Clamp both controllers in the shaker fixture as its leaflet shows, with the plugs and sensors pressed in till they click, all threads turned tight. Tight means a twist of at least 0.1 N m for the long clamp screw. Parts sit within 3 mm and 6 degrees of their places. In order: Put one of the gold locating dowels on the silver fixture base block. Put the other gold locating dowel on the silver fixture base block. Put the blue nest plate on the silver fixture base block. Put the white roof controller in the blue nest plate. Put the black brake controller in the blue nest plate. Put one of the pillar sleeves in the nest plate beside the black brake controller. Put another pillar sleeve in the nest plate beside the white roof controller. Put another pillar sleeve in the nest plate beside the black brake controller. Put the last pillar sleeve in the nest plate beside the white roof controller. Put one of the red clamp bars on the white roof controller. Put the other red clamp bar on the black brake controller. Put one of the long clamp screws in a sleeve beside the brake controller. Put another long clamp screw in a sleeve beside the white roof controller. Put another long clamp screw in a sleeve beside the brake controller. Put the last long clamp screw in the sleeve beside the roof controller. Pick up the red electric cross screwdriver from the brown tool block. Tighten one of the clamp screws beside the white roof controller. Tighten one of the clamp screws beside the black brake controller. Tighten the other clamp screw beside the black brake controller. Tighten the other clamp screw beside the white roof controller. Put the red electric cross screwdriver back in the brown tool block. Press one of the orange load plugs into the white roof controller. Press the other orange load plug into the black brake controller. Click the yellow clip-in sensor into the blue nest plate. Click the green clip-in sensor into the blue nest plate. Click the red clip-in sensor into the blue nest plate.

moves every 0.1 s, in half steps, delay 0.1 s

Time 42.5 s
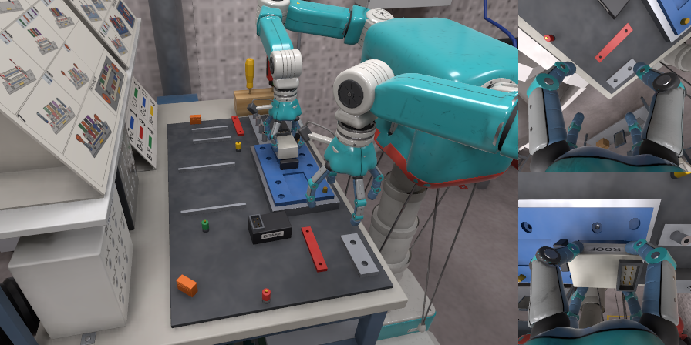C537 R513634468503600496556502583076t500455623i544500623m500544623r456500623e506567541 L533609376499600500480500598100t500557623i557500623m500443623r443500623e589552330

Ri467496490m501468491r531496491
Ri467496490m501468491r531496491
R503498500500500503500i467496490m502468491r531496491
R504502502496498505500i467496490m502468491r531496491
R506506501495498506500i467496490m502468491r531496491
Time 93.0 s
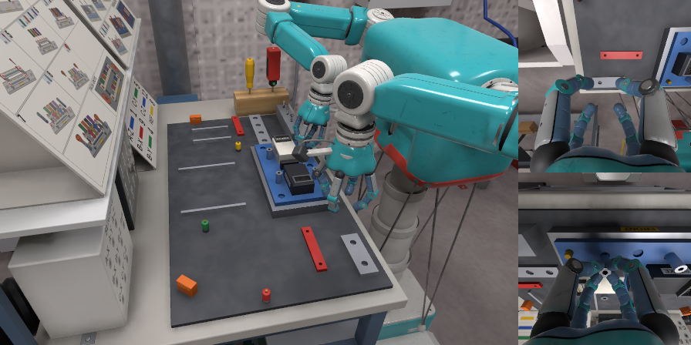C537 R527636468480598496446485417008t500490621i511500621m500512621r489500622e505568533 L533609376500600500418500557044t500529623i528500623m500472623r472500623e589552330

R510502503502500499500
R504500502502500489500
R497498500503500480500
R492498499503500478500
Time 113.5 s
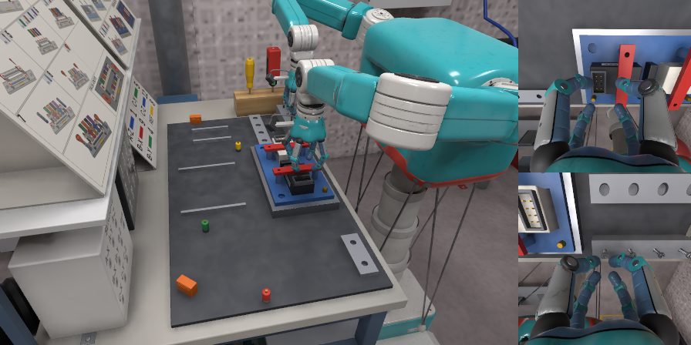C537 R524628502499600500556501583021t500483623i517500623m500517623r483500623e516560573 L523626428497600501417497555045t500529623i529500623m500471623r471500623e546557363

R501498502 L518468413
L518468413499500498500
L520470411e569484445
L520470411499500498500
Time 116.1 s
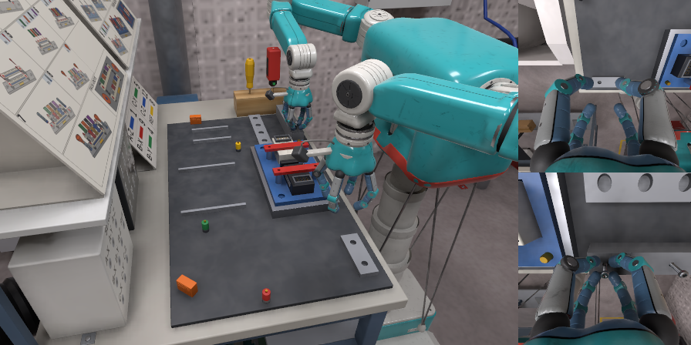C537 R524641502499600500556501583020t500483623i517500623m500517623r484500623e514568572 L533609376500600500417500555045t500529623i529500623m500471623r471500623e589552330

Rt500505500i495500500m500495500r505500500
Ri495500500m500495500r505500500
Rt500504500i495500500m500495500r505500500
Rt500505500i495500500m500494500r505500500
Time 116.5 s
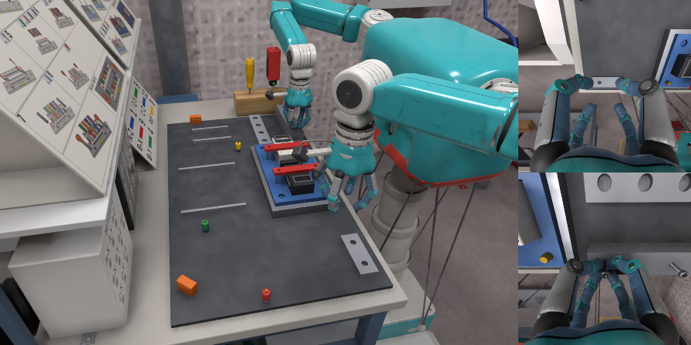C537 R524641502499600500556501583008t500489623i511500623m500511623r489500623e514568572 L533609376500600500417500555045t500529623i529500623m500471623r471500623e589552330

Ri495500500m500494500r505500500
Rt500505500i495500500m500494499r506500500
Rt500502498i496500497m500494496r505500497
Rt500507495i489500493m500488492r511500493
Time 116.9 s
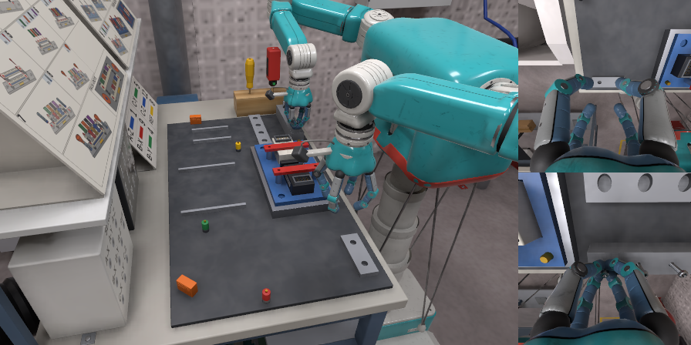C537 R524640502499600500556501583002t500492624i508500624m500507625r493500624e514568572 L533609376500600500417500555045t500529623i529500623m500471623r471500623e589552330

Rt500511492i484500488m500483488r516500488
R503494500t500512493i483500489m500483489r516500489
R503474500i484500490m500484490
R500448500
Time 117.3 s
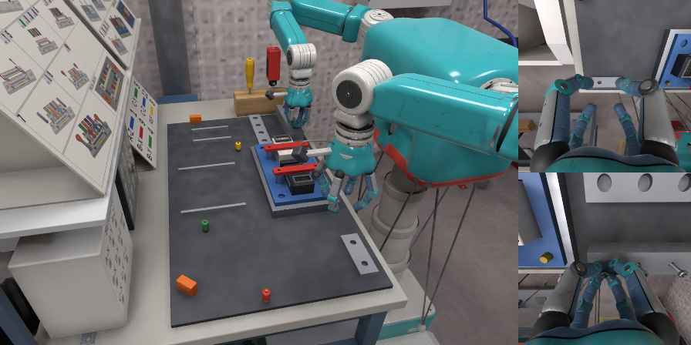C537 R524641502499600500556500583000t500493623i507500623m500506623r494500623e514568572 L533609376500600500417500555045t500529623i529500623m500471623r471500623e589552330

R500426497e513450508
R499414488e512444496
R492426461
R486450433
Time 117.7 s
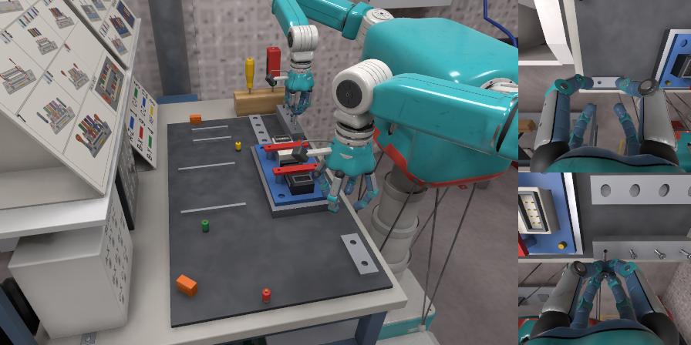C537 R524626501499600500556501583000t500493623i507500623m500506623r494500623e516558572 L533609376500600500417500555045t500529623i529500623m500471623r471500623e589552330

R482474414
R479490407 L502498499
R480498405
R480500405
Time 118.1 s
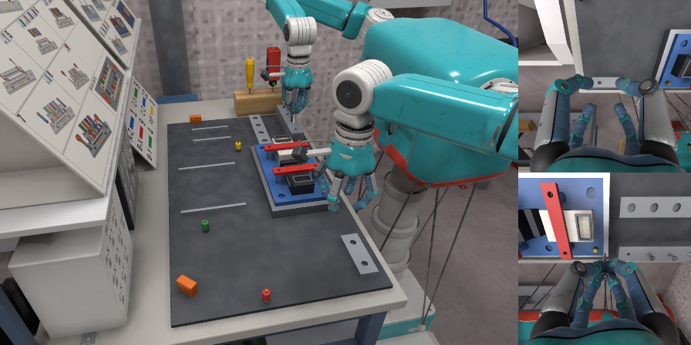C537 R520619484500600500556500583000t500493623i507500623m500506623r494500623e510556555 L533609376500600500417500555045t500529623i529500623m500471623r471500623e589552330

R479498404e489502407
R480498405e496502409
R480498405e501506410
R480498405i484499490r515499490
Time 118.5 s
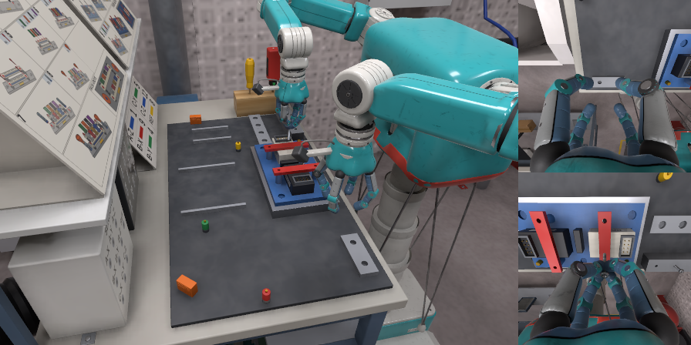C537 R516619465500600500556500583000t500493623i507500623m500506623r494500623e507557534 L533609376500600500417500555045t500529623i529500623m500471623r471500623e589552330

R482498407i484499490m501485490r515499490
R483498416i484499490m501485490r515499490
R486498433i484499490m501485490r515499491
R490498453i484499490m501485491r515499491
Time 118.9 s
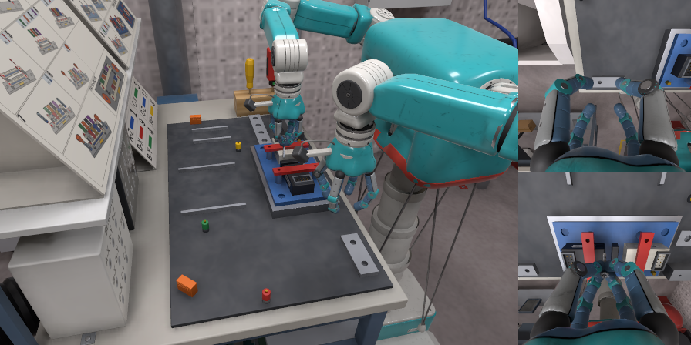C537 R511619442500600500556500583000t500493623i507500623m500505623r494500623e510559514 L533609376500600500417500555045t500529623i529500623m500471623r471500623e589552330

R495498476i484499490m501485491r515499491
Ri484499491m501485491r515499491
Ri484499490m501485490r515499490
Ri484498490m501485490r515498490
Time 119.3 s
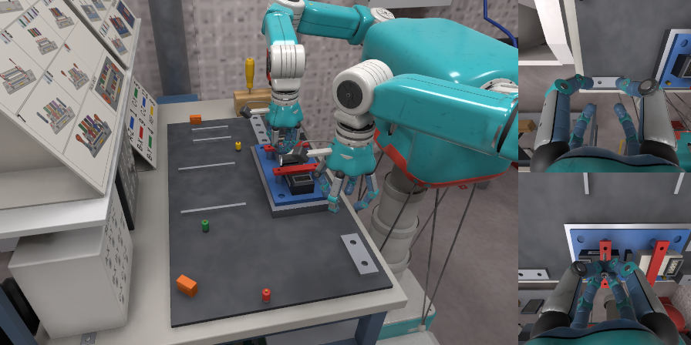C537 R509620436500600500556500583000t500493623i507500623m500506623r494500623e512560508 L533609376500600500417500555045t500529623i529500623m500471623r471500623e589552330

Ri484498490m501485490r515498490
R500498500i484498490m501485491r515498491
R497500500i484498490m501485491r515498491
R496500501i484498490m501485491r515498491
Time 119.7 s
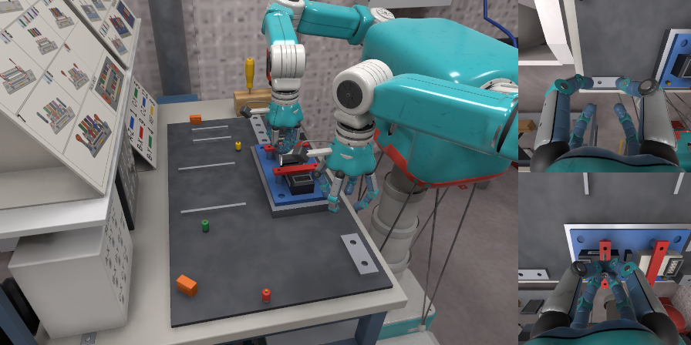C537 R509620436500600500556500583000t500493623i507500623m500506623r494500623e512560508 L533609376500600500417500555045t500529623i529500623m500471623r471500623e589552330

R497500502i484498490m501485491r515498491
R498504501i484498490m501485491r515498491
R500508500i484498490m501485491r515498491
R503508500i484498490m501485491r515498491
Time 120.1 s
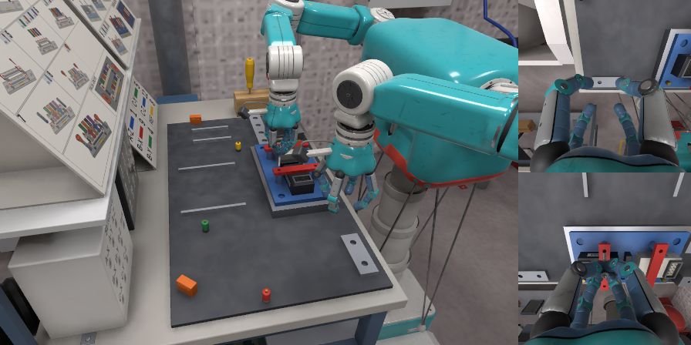C537 R508620436500600500556500583000t500493623i507500623m500506623r494500623e512561508 L533609376500600500417500555045t500529623i529500623m500471623r471500623e589552330

R503508500t500511493i484498490m501485491r515498491
R503506500i484498490m501485491r515498491
R503506500i484498490m501485491r515498491
R502506499i484498490m501485490r515498490
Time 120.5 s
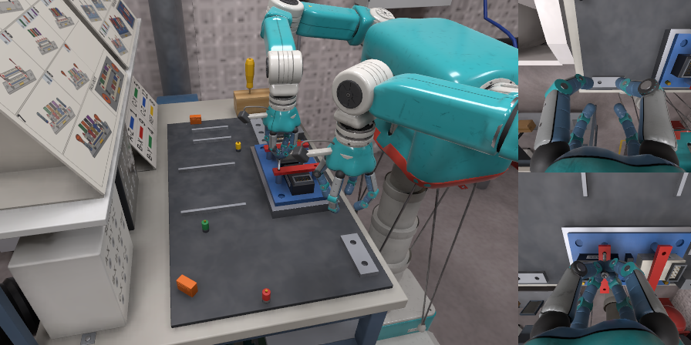C537 R508623436500600500556500583000t500493623i507500623m500506623r494500623e511562508 L533609376500600500417500555045t500529623i529500623m500471623r471500623e589552330

R502504499i484498490m501485490r515498490
R501504502i484498489m501485490r515498490
R501506502i484498490m501485491r515498491
R501506502i484498490m501485491r515498491
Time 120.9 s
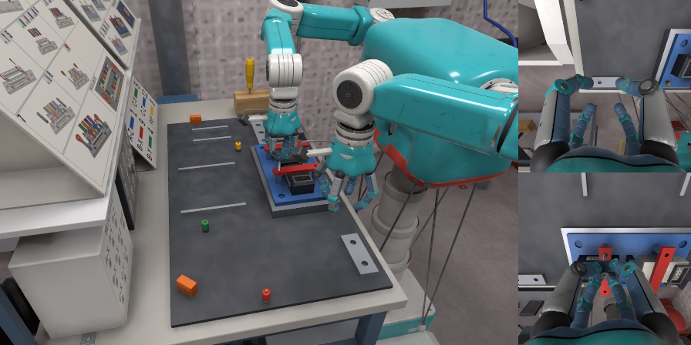C537 R508625436500600500556500583000t500493623i507500623m500506623r494500623e511563508 L533609376500600500417500555045t500529623i529500623m500471623r471500623e589552330

R503506500i484498490m501485491r515498491
R502508499i484498490m501485491r515498490
R502508499i484498490m501485491r515498490
R503508500i484498490m501485491r515498490
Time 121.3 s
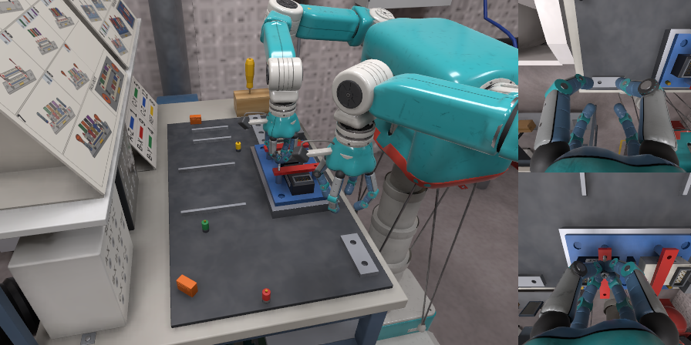C537 R508627436499600500556500583000t500493623i507500623m500506623r494500623e511564508 L533609376500600500417500555045t500529623i529500623m500471623r471500623e589552330

R503508500i484498490m501485491r515498491
R503508500i484498490m501485491r515498491
R502506499i484498490m502485491r515498491
R502506499i484498490m502485491r515498491
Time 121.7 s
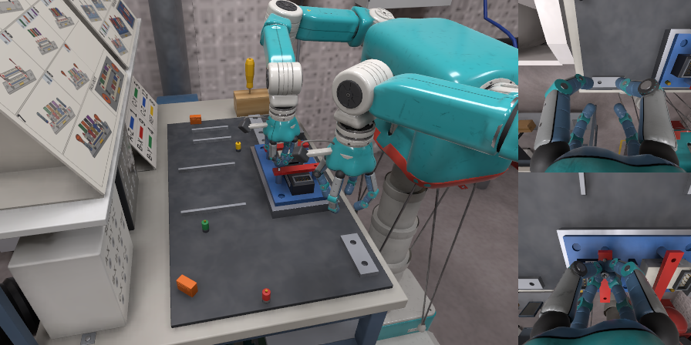C537 R508629436500600500556500583000t500493622i507500623m500506623r494500623e511566508 L533609376500600500417500555045t500529623i529500623m500471623r471500623e589552330

R501508502t500512493i484498490m502485491r515498490
R501508502i484498490m502485491r515498490
R502506499i484498490m502485491r515498490
R502504499i484498490m502485491r515498491
